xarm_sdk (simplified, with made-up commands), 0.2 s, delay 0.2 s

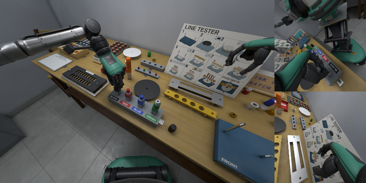R 478 -432 195, 0 0 -100, 98 21 0, 47, tips 15 16 125, 24 77 125, 6 78 125, -9 41 66, -21 39 60. L 465 90 113, -2 -1 -100, 73 68 -2, 15, tips 20 -31 123, 23 -57 124, 7 -64 125, -10 -43 56, -22 -42 51. Base. Camera 167 -2 429, 63 -2 -78, -3 -100 1
right.set_servo_cartesian([478.3, -432.0, 195.3, -179.8, 0.0, 102.4])
right.set_gripper_position(415)
right.move_thumb(14.7, 15.7, 124.7)
right.move_index(24.2, 77.4, 125.4)
right.move_middle(6.4, 77.8, 125.5)
right.move_ring(-9.4, 40.6, 66.4)
right.move_little(-21.2, 38.8, 59.7)
left.set_servo_cartesian([465.0, 90.5, 113.1, -179.0, -0.2, 132.9])
left.set_gripper_position(130)
left.move_thumb(20.4, -30.6, 123.5)
left.move_index(22.9, -56.7, 124.2)
left.move_middle(6.8, -63.8, 125.5)
left.move_ring(-10.0, -43.2, 55.8)
left.move_little(-21.9, -41.9, 51.1)
base.move(0.0, 0.0, 0.0)

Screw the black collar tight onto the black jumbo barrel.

right.set_servo_cartesian([410.9, -484.0, 165.7, -180.0, -0.3, 106.5])
right.set_gripper_position(413)
right.move_thumb(14.8, 15.3, 124.8)
right.move_index(24.3, 77.3, 125.4)
right.move_middle(6.4, 77.2, 125.4)
right.move_ring(-9.5, 40.6, 66.5)
right.move_little(-21.0, 38.8, 59.8)
left.set_servo_cartesian([466.9, 89.8, 132.6, -179.8, -0.2, 133.3])
left.set_gripper_position(196)
left.move_thumb(19.7, -27.0, 123.5)
left.move_index(23.1, -61.0, 124.3)
left.move_middle(6.8, -67.8, 125.6)
left.move_ring(-10.2, -43.4, 55.6)
left.move_little(-21.6, -41.9, 51.2)
